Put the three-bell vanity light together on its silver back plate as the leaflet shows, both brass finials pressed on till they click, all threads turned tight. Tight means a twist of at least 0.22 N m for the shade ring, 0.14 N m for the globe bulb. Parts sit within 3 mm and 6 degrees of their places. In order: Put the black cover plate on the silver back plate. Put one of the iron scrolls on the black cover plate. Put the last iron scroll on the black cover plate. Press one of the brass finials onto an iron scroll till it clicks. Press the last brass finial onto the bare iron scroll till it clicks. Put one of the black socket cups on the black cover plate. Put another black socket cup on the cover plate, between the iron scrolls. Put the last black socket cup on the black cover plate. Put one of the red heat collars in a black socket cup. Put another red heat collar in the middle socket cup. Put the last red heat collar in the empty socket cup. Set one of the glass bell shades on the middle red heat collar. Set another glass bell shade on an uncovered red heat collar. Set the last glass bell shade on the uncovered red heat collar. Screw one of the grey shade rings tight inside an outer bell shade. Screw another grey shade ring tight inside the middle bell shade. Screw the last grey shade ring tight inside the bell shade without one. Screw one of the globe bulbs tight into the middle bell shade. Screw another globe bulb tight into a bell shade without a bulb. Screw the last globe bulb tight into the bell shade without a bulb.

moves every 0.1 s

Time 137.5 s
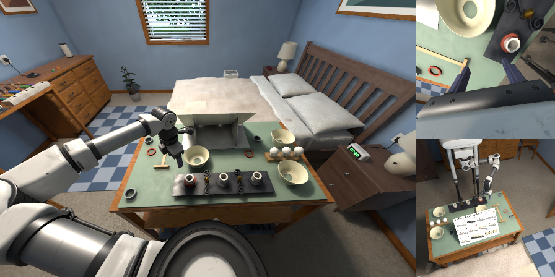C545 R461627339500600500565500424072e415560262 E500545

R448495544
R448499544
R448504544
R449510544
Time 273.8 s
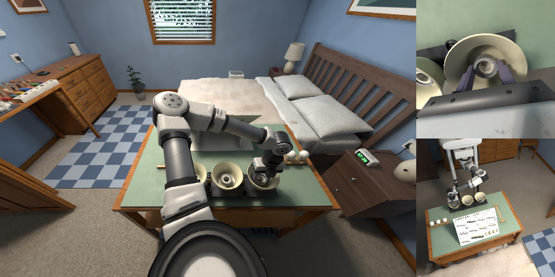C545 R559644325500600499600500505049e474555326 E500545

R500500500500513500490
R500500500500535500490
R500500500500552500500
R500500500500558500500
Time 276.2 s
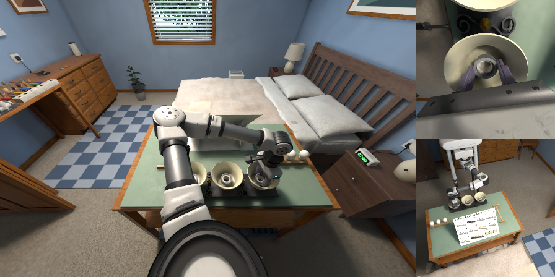C545 R559644325499600500481500598049e471567327 E500545

hold
hold
hold
R500500500500500500500
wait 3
R500500500500500500510
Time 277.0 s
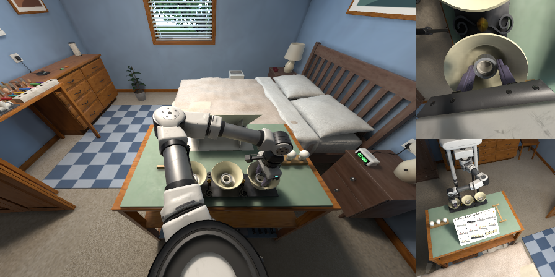C545 R559644325499600500483500599049e471567327 E500545

hold
hold
hold
R500500500500491500500
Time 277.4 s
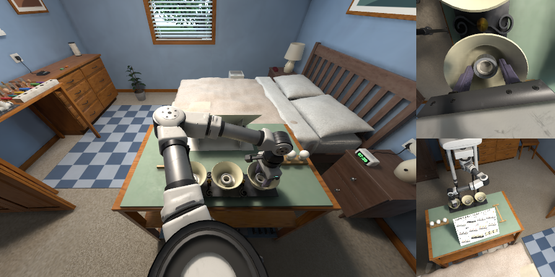C545 R559644325499600500483500598059e471567327 E500545

R501500500500469500500
R501500500500450500500
R500500500500442500500
R500500500500441500500
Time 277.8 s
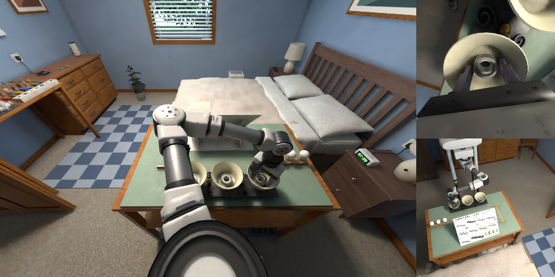C545 R559644325500600499425500566059e472566327 E500545

R500500500500441500500
R500500500500441500500
R500501500500441501500
R500500500500441501500
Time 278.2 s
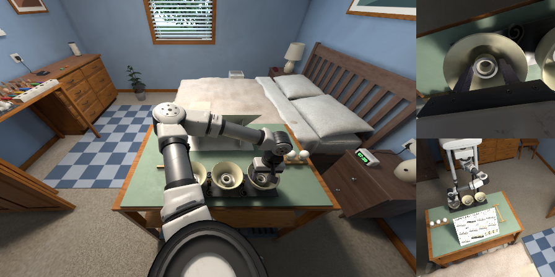C545 R559644325499600499401499489059e472564327 E500545

R500500500500441500500
R500500500500441500500
R500500500500441500500
R500500501500441500500
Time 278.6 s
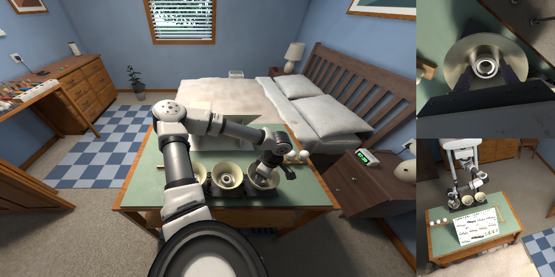C545 R559644325500600499441499419059e472562326 E500545

R500500500500441500500e500497499
R500500500500441501500
R500500500500441501500
R500500500501441501500
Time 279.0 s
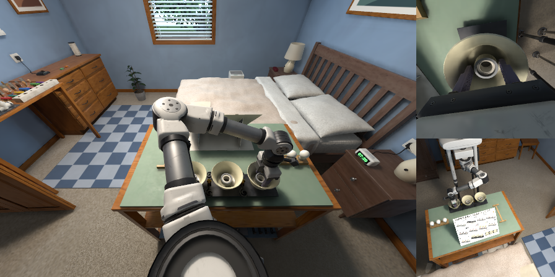C545 R559644325500600499520499402059e473560326 E500545

R500500500501441500500
R500500500500441500500
R500500500500441500500e501497500
R500500500500441501500
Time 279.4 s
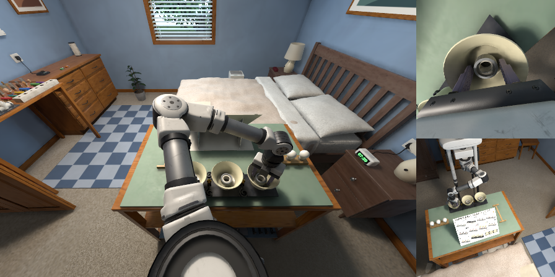C545 R559644325500600500586500449059e474558326 E500545

R500500500500441501500
R500500500500450500500
R500500500501471500500
R500500500
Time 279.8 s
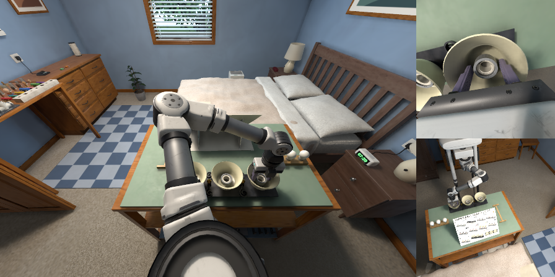C545 R559644325499600500600501503059e475556326 E500545

R500500500500499500500
hold
R500500500500500500460
R500500500500500500460
R500500500500500500460
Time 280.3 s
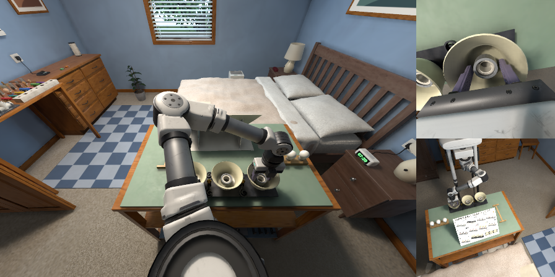C545 R559644325499600500600501503059e475555326 E500545

hold
R500500500500500500460
R500500500500500500490
R500500500500509500490
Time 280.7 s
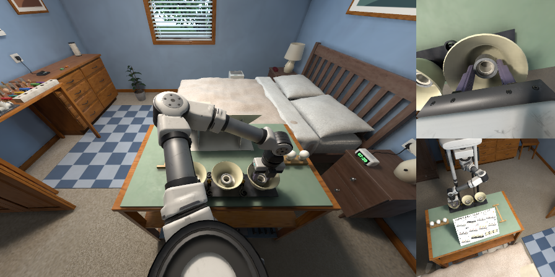C545 R559644325499600500600501503049e475555326 E500545

R500500500500530500490
R500500500500549500500
R500500500500558500500
R500500500500559499500
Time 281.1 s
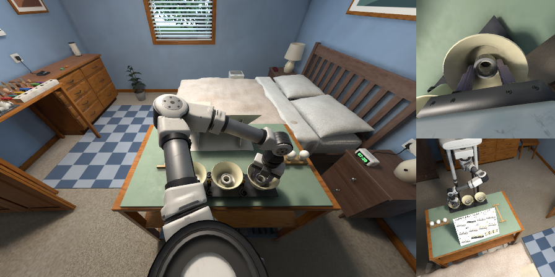C545 R559644325499600500586501448049e474557326 E500545

R500500500499559499500
R500500500499559500500
R500500500499559499500
R500500500499559499500
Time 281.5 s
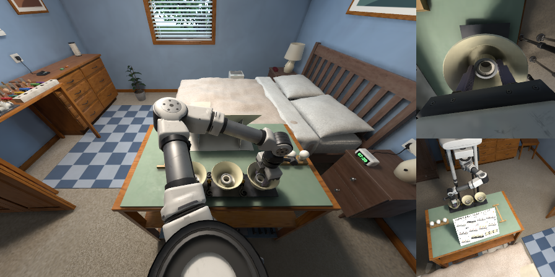C545 R559644325500600500509500400049e473560326 E500545

R500500500499559499500
R500500501499559500500
R500500501499559500500
R500500501499559500500
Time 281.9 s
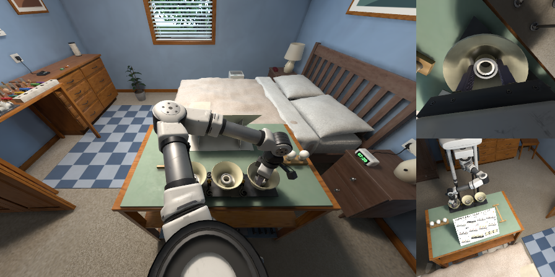C545 R559644325500600500433500426049e472562327 E500545

R500500501499559500500
R500500501499559500500
R500500501499560500500
R500500501500560500500
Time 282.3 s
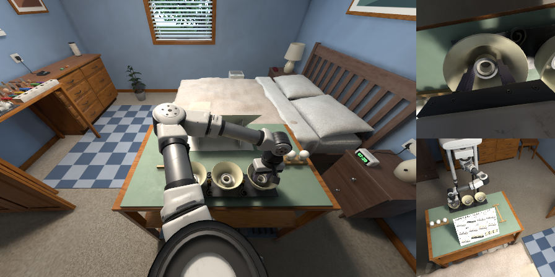C545 R559644324500600499400500500049e472565327 E500545

R500500501500559500500
R500501501500559500500
R500501501500559499500
R500501501500559499500
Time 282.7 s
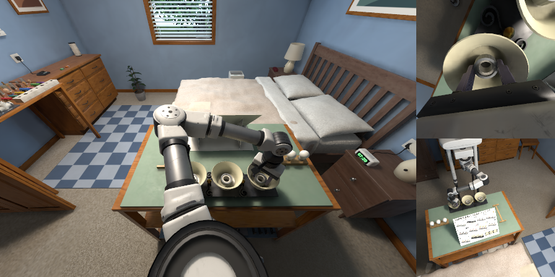C545 R559645325499600499433500574049e472566327 E500545

R500501501500559499500
R501501501499551499500
R501500501499530499500
hold
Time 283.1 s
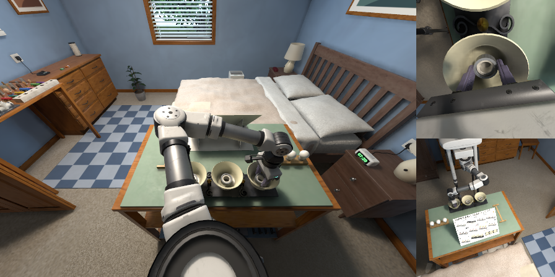C545 R559645325499600499484500599049e472567327 E500545

hold
R500500500500500500500
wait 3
R500500500500500500510
hold
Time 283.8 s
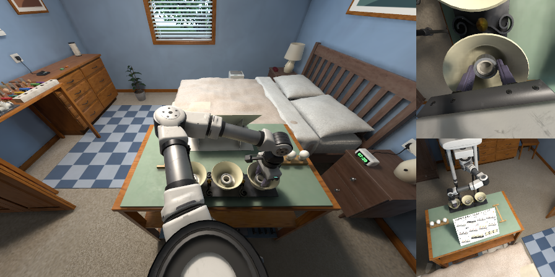C545 R559645325499600500484500599049e472567327 E500545

hold
hold
R500500500500499500500
R500500500500485500500
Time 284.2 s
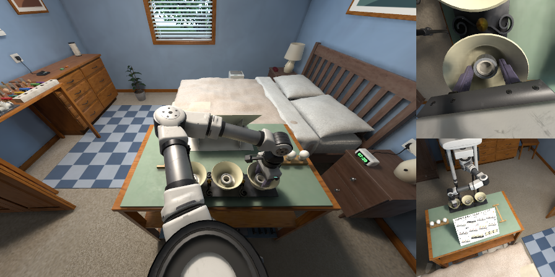C545 R559645325499600500482500598058e472567327 E500545

R501500500500463500500
R501500500500447500500
R500500500500442500500
R500500500500442500500
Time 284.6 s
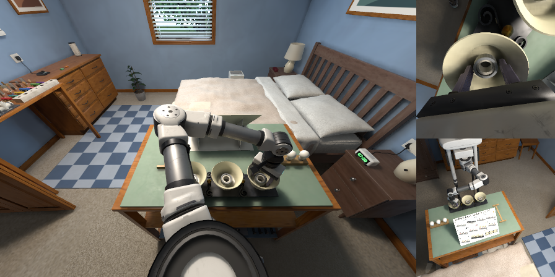C545 R559645325499600499422500562059e472566327 E500545

R500500500500442500500
R500500500500442500500
R500500500500442501500
R500500500500441501500
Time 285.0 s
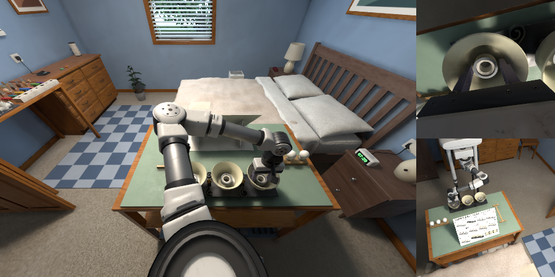C545 R559645325500600499401499486059e472564327 E500545

R500500500500441500500
R500500500500442500500e499498499
R500500500500442501500
R500500500500442501500
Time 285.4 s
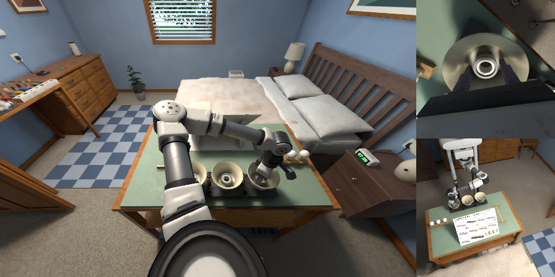C545 R559644325500600499443499418059e472562326 E500545

R500500501501441500500
R500500500501441500500
R500500500500442501500
R500500500500442501500e501499501
